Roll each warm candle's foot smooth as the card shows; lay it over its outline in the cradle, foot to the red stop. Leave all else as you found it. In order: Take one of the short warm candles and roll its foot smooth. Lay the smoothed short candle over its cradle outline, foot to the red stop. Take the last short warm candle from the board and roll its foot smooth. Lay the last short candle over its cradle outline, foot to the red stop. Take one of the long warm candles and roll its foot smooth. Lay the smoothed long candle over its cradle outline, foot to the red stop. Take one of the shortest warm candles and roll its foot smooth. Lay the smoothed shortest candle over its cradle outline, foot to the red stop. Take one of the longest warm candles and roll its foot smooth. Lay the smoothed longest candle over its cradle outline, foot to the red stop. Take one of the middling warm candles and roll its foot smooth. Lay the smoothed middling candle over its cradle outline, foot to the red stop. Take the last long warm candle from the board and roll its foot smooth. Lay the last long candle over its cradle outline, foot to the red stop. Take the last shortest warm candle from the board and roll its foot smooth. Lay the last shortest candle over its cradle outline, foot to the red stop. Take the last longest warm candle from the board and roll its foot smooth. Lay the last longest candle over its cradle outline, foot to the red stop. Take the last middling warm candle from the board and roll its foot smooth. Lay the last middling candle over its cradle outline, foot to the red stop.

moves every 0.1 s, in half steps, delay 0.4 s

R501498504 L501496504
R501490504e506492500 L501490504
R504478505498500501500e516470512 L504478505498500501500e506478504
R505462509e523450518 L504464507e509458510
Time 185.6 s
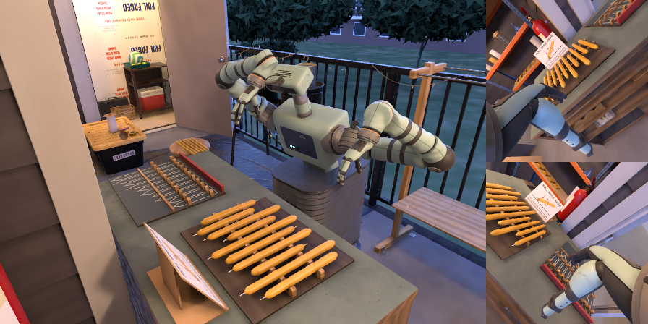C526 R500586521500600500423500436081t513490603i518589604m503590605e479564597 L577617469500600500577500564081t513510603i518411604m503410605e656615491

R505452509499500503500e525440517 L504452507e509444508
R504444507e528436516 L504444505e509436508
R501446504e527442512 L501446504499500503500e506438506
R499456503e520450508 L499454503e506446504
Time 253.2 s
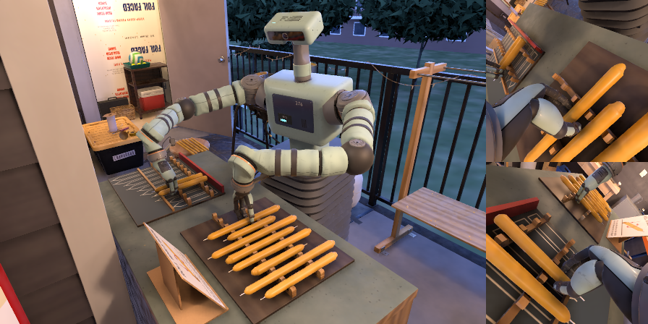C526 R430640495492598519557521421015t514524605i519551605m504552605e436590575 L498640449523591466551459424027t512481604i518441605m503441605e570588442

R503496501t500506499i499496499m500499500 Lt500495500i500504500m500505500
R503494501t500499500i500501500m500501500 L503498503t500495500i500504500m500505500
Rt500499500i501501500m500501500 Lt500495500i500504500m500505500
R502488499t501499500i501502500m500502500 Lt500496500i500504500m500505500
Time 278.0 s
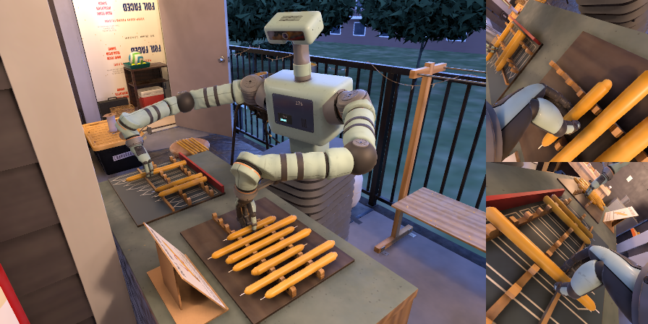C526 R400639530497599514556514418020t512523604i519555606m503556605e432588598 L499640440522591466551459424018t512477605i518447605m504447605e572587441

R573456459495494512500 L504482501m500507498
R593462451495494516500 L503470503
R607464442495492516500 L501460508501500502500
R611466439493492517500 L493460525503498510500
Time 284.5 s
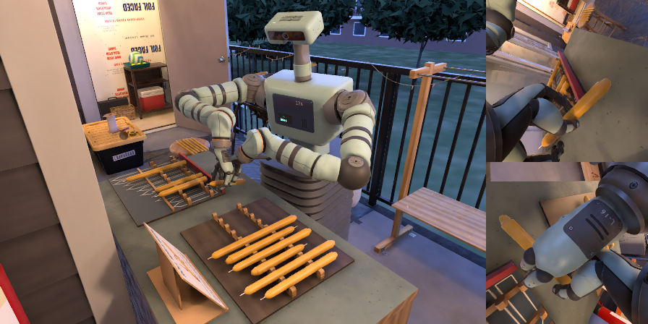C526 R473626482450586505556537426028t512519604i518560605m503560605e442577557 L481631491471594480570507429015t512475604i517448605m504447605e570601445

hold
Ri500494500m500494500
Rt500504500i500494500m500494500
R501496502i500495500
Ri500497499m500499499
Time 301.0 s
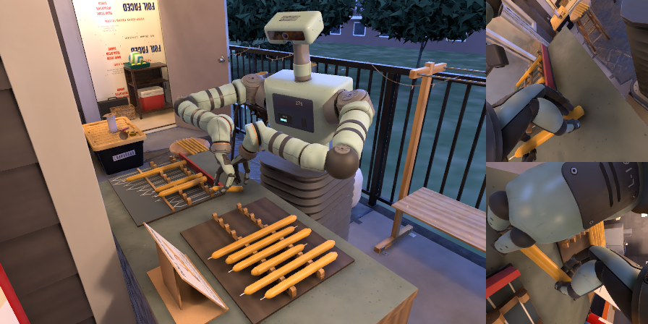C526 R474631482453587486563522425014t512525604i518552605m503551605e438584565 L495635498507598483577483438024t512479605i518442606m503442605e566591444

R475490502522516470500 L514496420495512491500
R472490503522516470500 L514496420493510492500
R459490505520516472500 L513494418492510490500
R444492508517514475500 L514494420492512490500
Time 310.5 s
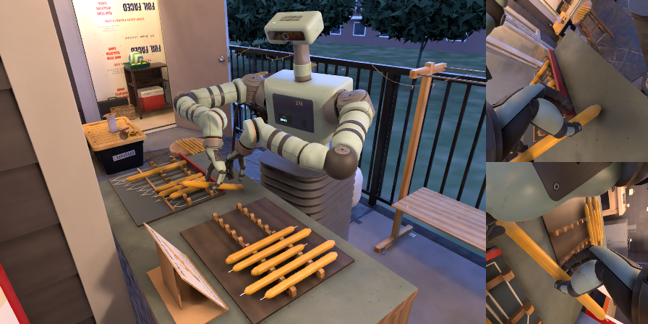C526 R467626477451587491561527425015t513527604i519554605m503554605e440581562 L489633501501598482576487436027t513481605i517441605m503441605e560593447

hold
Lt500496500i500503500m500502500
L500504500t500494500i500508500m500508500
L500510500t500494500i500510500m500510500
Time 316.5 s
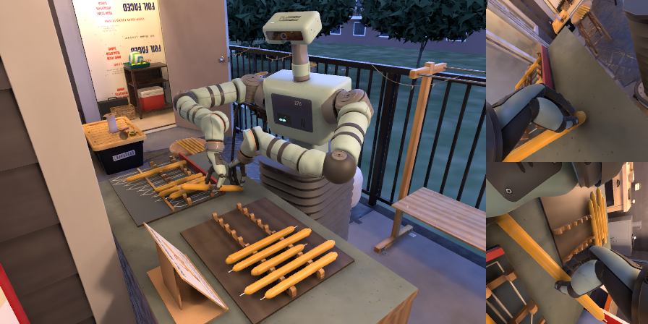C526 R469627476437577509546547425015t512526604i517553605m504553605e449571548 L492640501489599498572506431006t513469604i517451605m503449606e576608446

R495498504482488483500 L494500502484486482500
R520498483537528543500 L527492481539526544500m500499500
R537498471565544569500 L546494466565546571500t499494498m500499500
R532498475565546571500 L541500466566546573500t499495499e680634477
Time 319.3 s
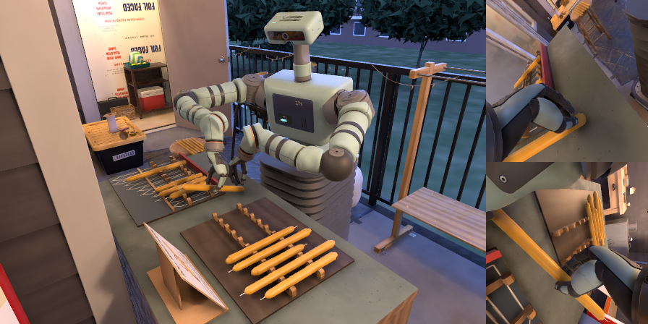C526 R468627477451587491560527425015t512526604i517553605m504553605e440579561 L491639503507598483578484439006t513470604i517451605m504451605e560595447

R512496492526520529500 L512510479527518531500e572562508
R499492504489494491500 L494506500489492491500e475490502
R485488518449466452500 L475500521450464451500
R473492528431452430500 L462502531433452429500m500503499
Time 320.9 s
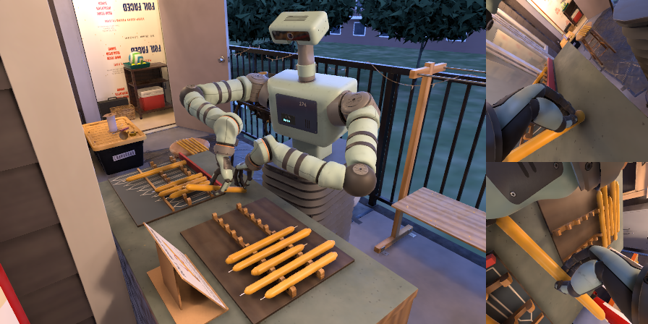C526 R469627476448585493558529424015t512526604i518553605m502554605e438581565 L492641501503599484577488437005t514469604i517455604m504450605e556594449

R533498472570548574500 L545500462570548574500t500496499i500499500e691638474
R511494494531524536500 L516502484533522536500m500502499e590568498
R488488516473484475500 L483502514476482476500t500498499e438462503
R471494533440460438500 L461504536442458437500t500497499i500501500e338394525
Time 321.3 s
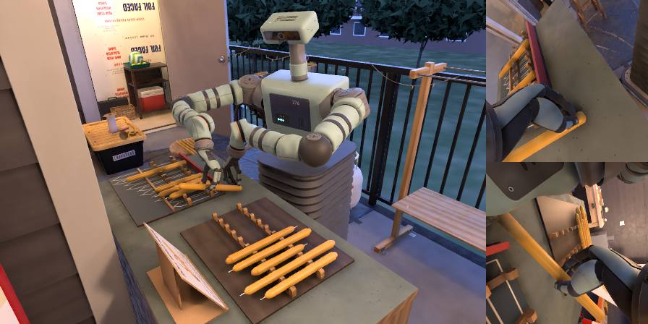C526 R467628478453588487562523425015t512526604i518553605m502554605e442576557 L489640503509598480578480440003t514468604i517455604m504450605e565599446

R468498531430452426500 L457506535430450426500
R485496513460472460500 L482502514460472460500
R510496491518514522500 L517494488518514524500
R532498475557540559500 L541492470558540563500
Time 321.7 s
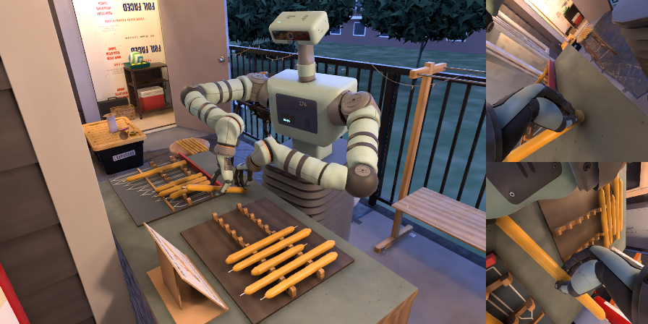C526 R469627476446584496556533424015t512526604i518554605m502554605e439579563 L492641501500599487576491435005t514469604i517454604m504449605e558596448

R535500472567546571500 L544496461567546571500
R517496488546532550500 L524500476546532550500m500503499
R493490511492496494500 L492502507492496496500
R477492526449466447500 L468502531452466448500
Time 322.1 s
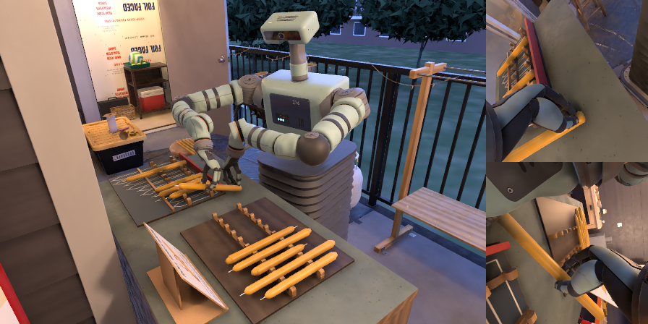C526 R467628477449586492559528424015t512526604i518554605m502554605e441577559 L490640502504599483577486438003t514468604i517455604m504449605e563597447

R469498533433454429500 L457506537435452429500
R477498520443462441500 L469506523443458441500e348402570
R500496500492498496500 L503498497494496496500
R522498482545532548500 L532492477548534550500
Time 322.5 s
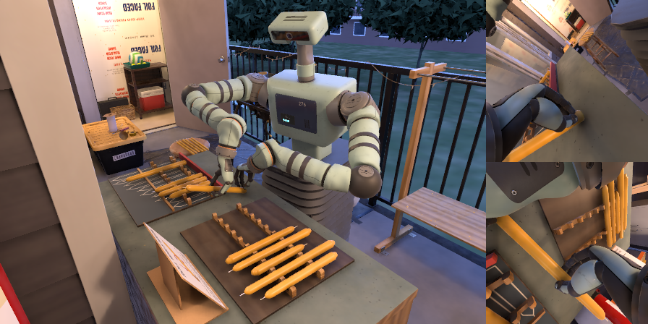C526 R469627476447585494558531424015t512527604i518554605m502554605e441577560 L492641501501599485576489436004t514469604i517455604m504449605e562597447

R535500472566544569500 L545494464567546571500t499495499
R525498479561542566500 L536500467560542567500i500499500
R503492501514512518500 L504502494514510518500t499498499
R484490522462476462500 L476500523465474463500t499499499i500499500m500502499
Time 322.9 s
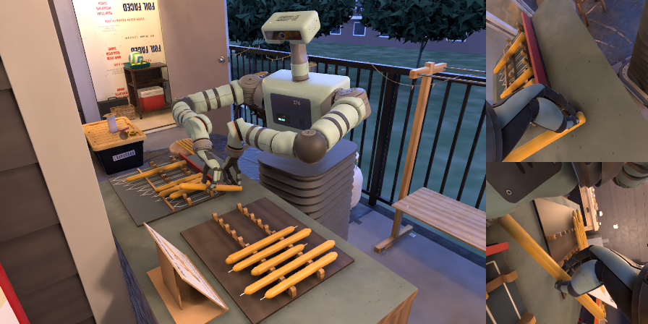C526 R466628478461590478567511427015t512526604i518554605m502554605e439580563 L488641504518594473579469447004t514469604i517455604m504451605e558594448

R469494533436456432500i499488496m501493498 L459502536439456434500m500503499
R469498529430452428500 L462506531433452429500t499495498i500501499m500503499
R492498507472482471500 L490498509472480471500
R517500488529522533500 L523488488531520530500i500501500e583564458
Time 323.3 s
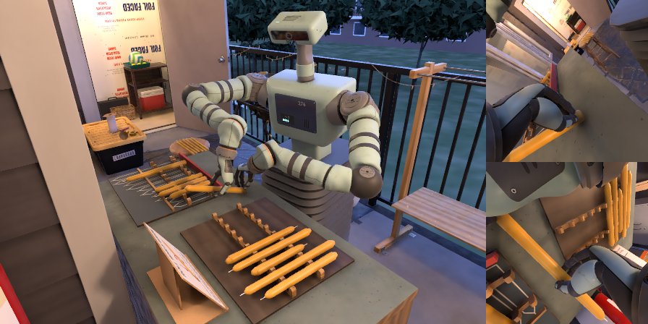C526 R470627475443582500553537424015t512527604i518554605m502554605e443574556 L492641500496599490574496433005t514469604i517454604m504449605e566600446

R531498477542528545500 L537484479544530545500t500495499e616586448
R520494485522514522500 L525484488523514524500
R500496506 L502488512t500498500
Lt499505502i500496501m500499501
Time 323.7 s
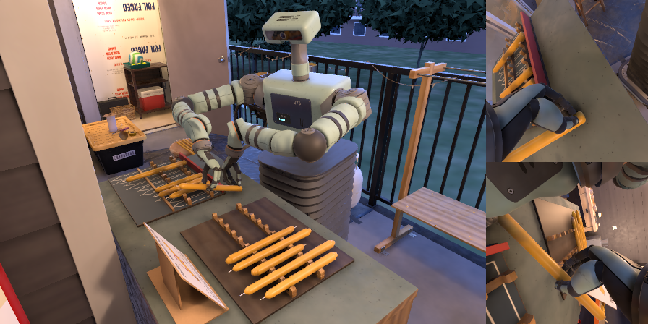C526 R465628479467590473570505429015t512526604i518554605m503554605e438582566 L487641505524592469579463451003t513468603i517455603m504451604e553591450

hold
hold
hold
hold
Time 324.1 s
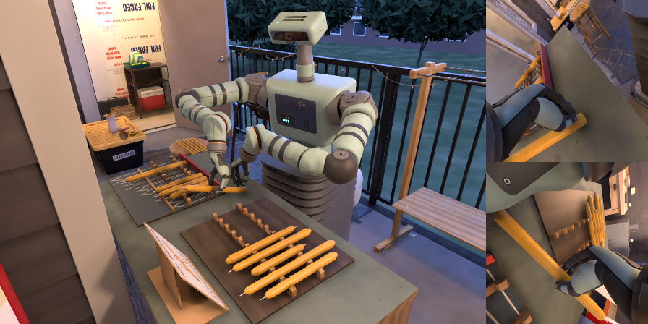C526 R468628477451587491560527425015t513526604i518554605m503554605e440578561 L491639503506598482577484438000t513466603i517454604m504452604e560595447

L510490492t500504500i500496500m500496500
R499494504 L517482486t500509500i500491500m500491500
R496492506502502493500 L528472476t500510500i500490500m500490500
R494494506506504486500 L536466463499502498500
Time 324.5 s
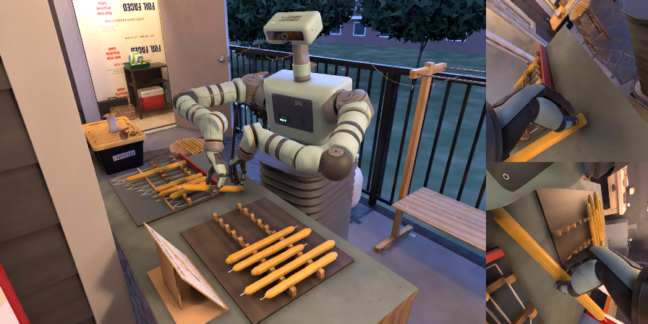C526 R468628477451587491560527425015t513526604i518554605m503554605e440578561 L491639503506598483577484438007t512470605i517451605m504451605e560595447

R490492508512506477500 L531472452499504496500
R483490512515510468500 L523482446499504496500
R478492516515512463500 L513490441498504494500
R473492519515510463500 L506496439496506493500
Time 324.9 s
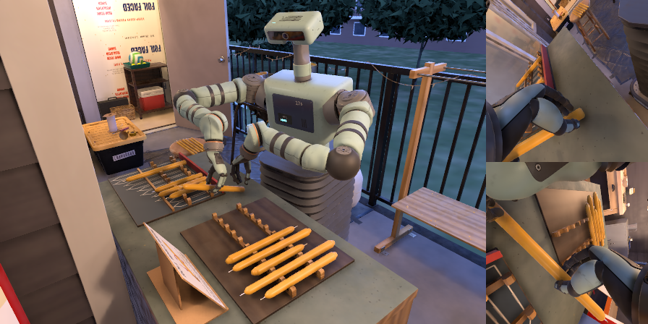C526 R467627478455589494561525424015t513526604i518554605m503554605e440578562 L497633497506598482577484438025t512479605i517441605m504441605e567591443

R458494533514508470500 L503498438496508493500
R442496548512506477500t501519493 L503498438496506493500
R425498566508504485500 L504498440496506493500
R412500579504502492500 L504496440496508493500
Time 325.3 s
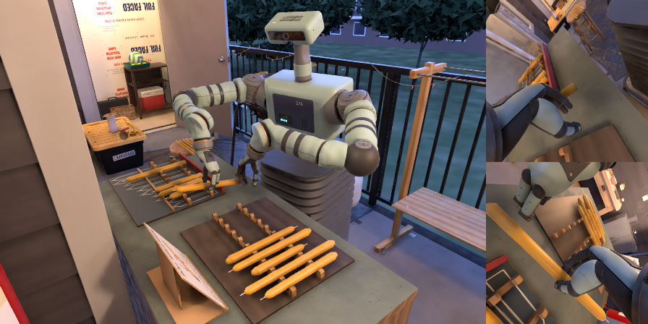C526 R463626481480598507560518422015t513526604i518554605m503554605e438578565 L500631484509598481574480435028t512481605i517440605m504440605e575587441

R407502583503502495500 L504496440496506493500
R405502583503502497500e488496567 L503498438496506495500
R407502583503502497500 L505498437496506495500
R407502583503500497500 L505498437496506493500
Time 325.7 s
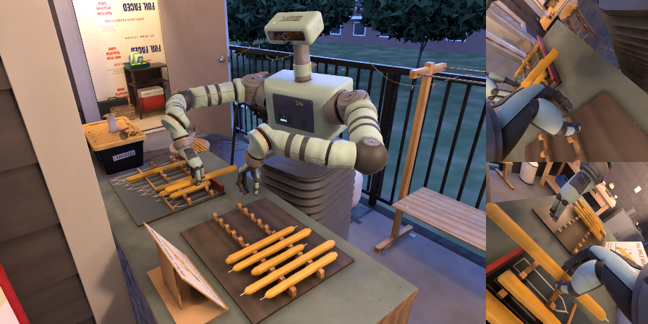C526 R450626492493599513560515421015t512526604i518554605m503554605e433580578 L501632472512597478569476432028t512481605i517440605m504440605e578586440

R405502583503500497500 L505498437496508493500
R407502583503502497500 L506498439494508494500
R412502579503502497500 L504498440494506496500
R419502575503500497500 L505498437496506495500
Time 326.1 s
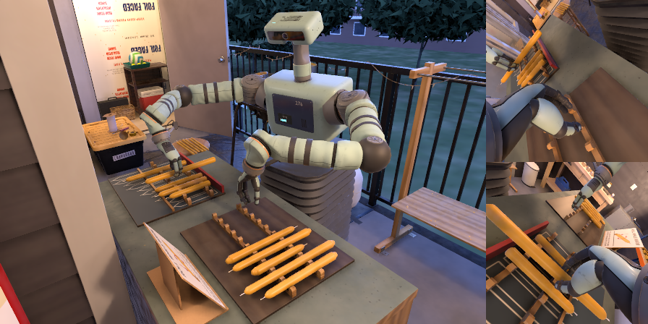C526 R429627511496599515559514421015t512526604i518554605m503554605e431580593 L501632457516596475565471430028t512481605i517440605m504440605e579585440

R431504565504500499500 L507498437496506493500
R439504553 L505496437496506493500
R448504546502500499500 L504496440496506495500
R455502542 L506498446496506495500
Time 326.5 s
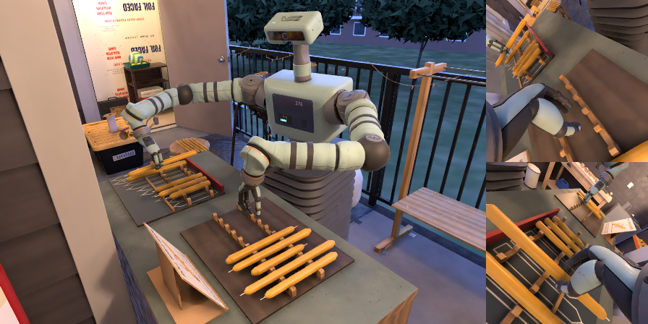C526 R408628529500599516559513421015t512526604i518554605m503554605e431580600 L502632443519594471559466427028t512481605i517440605m504440605e578584440

R468502531 L505498458494506496500
R481500519 L504498473
R492498509 L504496486
R501496504
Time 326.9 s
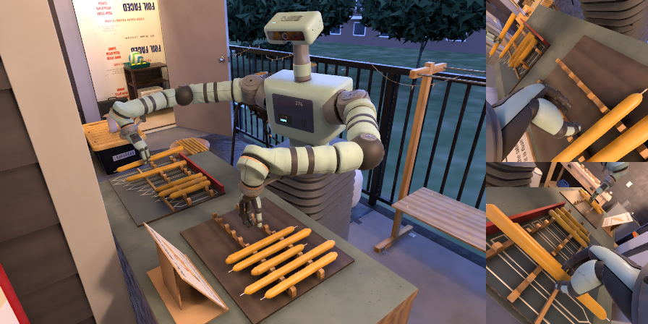C526 R393630542501599517560512421015t512526604i518554605m503554605e431581598 L503632427522592468553461425028t512481605i517440605m504440605e574583441

hold
hold
hold
hold
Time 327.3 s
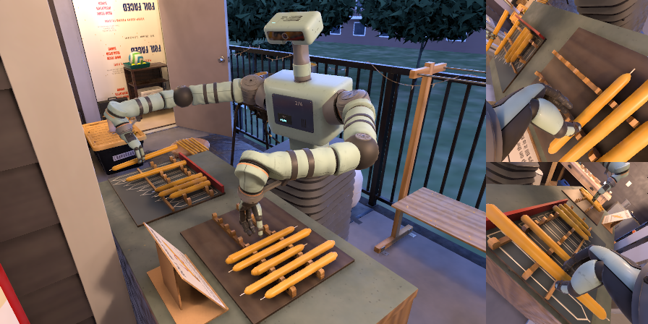C526 R390631544501599517559513421015t512526604i518554605m503554605e431582597 L503632423523591466552460425028t512481605i517440605m504440605e572583441

L501498502
R503494501 L499498504
hold
R503496503
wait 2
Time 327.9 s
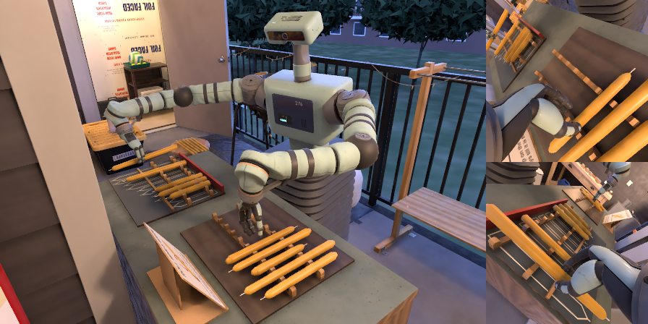C526 R389631544501598517559513421015t512526604i518554605m503554605e431582597 L502632424523591466552459425028t512481605i517440605m504440605e572583441

R504504501499502503500 L506510498
R504516501497504505500 L508522493
R504526501497504505500 L510526491
R504532501496504506500 L510528492
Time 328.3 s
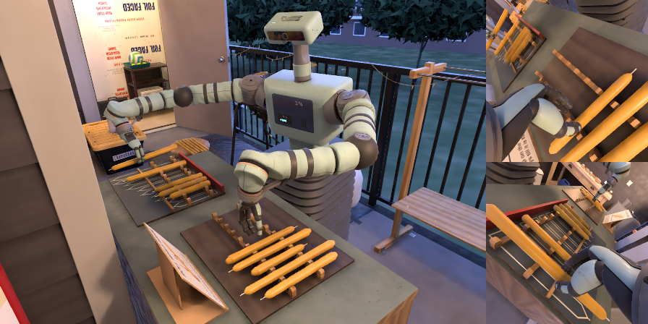C526 R389631545501599517559513421015t512526604i518554605m503554605e431582597 L502632424523591466552459425028t512481605i517440605m504440605e572583441

R503528503497504505500 L508522493
R503518503 L507512496
R504510501
R504504501
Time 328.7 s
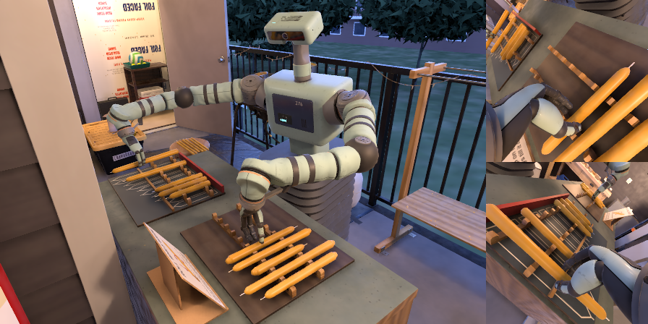C526 R389638545497599515556514418015t512526604i518554605m503554605e432585600 L504639422523591466552459425028t512481605i517440605m504440605e573587441

hold
R503500501
R503500501500500500500
hold
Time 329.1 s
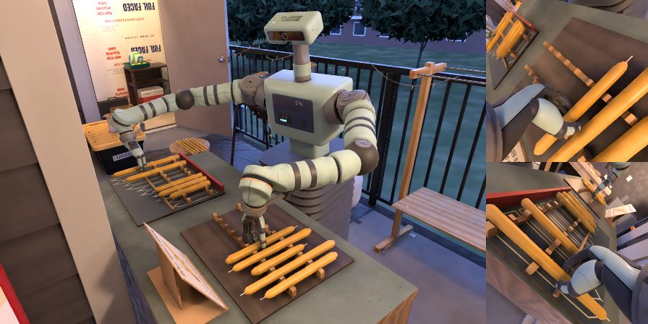C526 R390640545497599515556514418015t512526604i518553605m503554605e432586601 L505640421523591466552459425028t512481605i517440605m504440605e573588441

Rt502515495i499491497m500495498 Lt501495500i500502500m500503500
R503498501t500505499i500497500m500498500 Lt501493500i500508500m500505500
Rt500499500i500501500m500501500 L503498501i500509500m500505500
R503496501t500499500i500501500 Lt500495500i500505500m500505500
R503494501t500499500i500502500m500502500 Lt500500499i500499500m500505500
R503488501t500499500i500503500m500503500 Lt500495499i500503499m500501500
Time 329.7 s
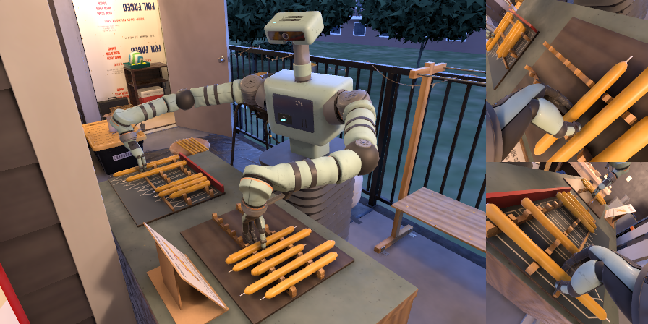C526 R390640545497599514556514418015t512526604i518553605m503553604e432586601 L505640421523591466552459425024t513479605i517441605m504442605e573588441

R504482499t500495499i500505500m500505500 L503498503t501487496i500509497m500502498
R505472496 Lt502480493i500513496m500504497
R509462495t501497500i500502501 L504496501t502478492i499514495m500506497
R519460488500508500500 L504488501t502480493
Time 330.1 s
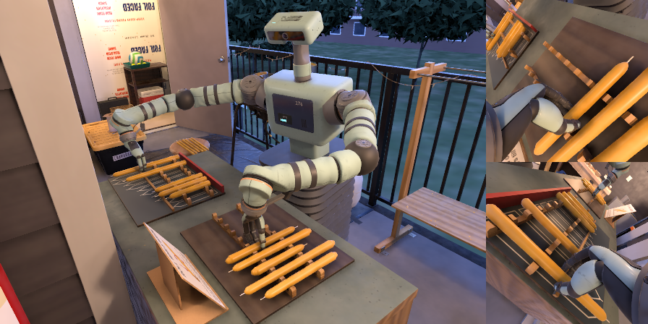C526 R389639545497599515556514418020t512523605i518556605m503556605e432586601 L504640421523591466552459425018t513476605i518446605m503446606e573588441

R531464477503516501500 L503476501
R550468467506526500500 L501464504500498500500
R566472458506534500500m501500501 L501456508501494502500
R574474451506538500500 L495460523501478510500
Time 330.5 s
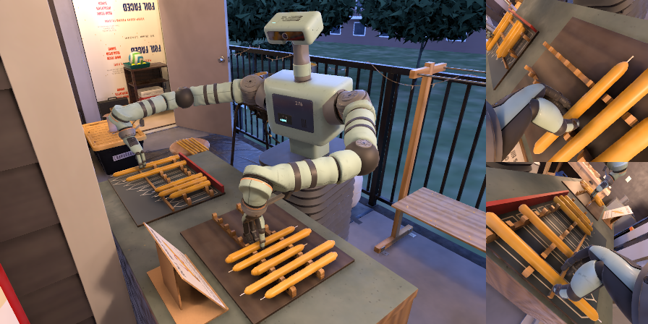C526 R391633543497599515554514417028t512519604i518560606m503560605e432583603 L505639421523591466552459425015t513474604i517447605m503446605e573587441

R578476448508540499500i500500499 L488472542502462520500
R578476449508540499500 L484482554504450526500
R578476449506540500500 L480486561505442528500
R578476449506542500500 L479486566504440530500
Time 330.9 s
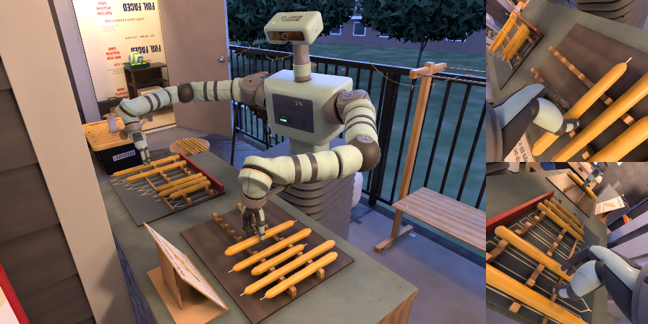C526 R402628535500598520536519408028t513519605i518559606m503560605e432578608 L504632423522592467556460427015t513474604i517447605m503446605e575583440

R576478450508542499500 L477486566504440530500
R578482448508542499500 L477488566504440532500
R578484448509542501500 L478488568504440532500
R576486450509542501500 L480488568505440530500
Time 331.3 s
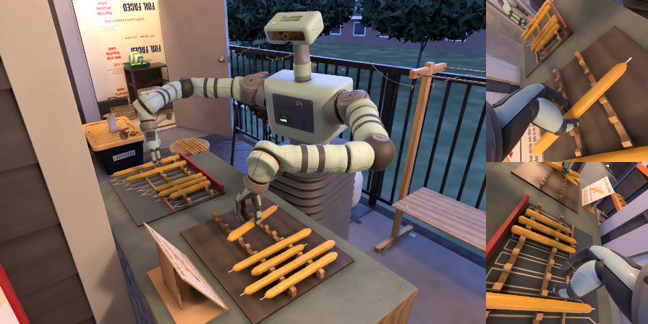C526 R419623524506597525506525403028t513519605i518559605m504560606e432573605 L499629435515596477586475455015t513474604i517447605m503446605e585583439

R576486450508542499500 L480488568505440530500e476528504
R578486449506542500500 L478488568504440530500
R576486450506542500500 L479488566504442530500
R574486451508540499500 L479492559504452526500
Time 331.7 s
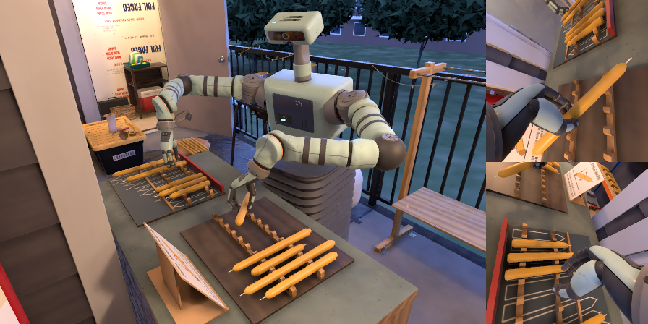C526 R438619511515595529471532410028t513519605i518559605m504560606e432568593 L493626452500599483600501505015t513474604i517447605m503446605e587584439

R573490453506536500500 L482496554504464520500
R562496457504526501500 L484500549502472514500
R551502462502516499500 L487504544501476510500
R540506468 L486504542501480510500
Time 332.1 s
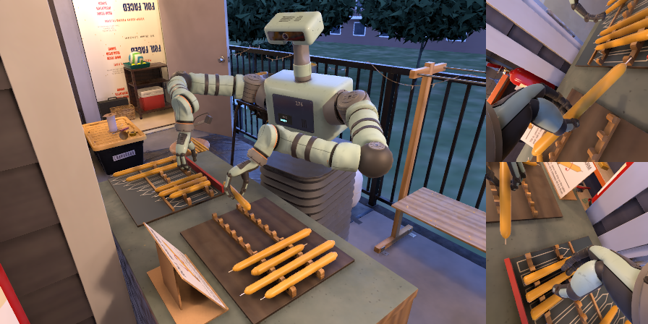C526 R453617501523593529448537423028t513519605i518559605m504560606e436561576 L488625464487598483589519542015t513474604i517447605m503446605e576591441

R533508472500502500500 L486502542501482510500
R525506479 L490502535501484508500
R515504487 L493502523499490504500
R509500495 L498500513501496502500
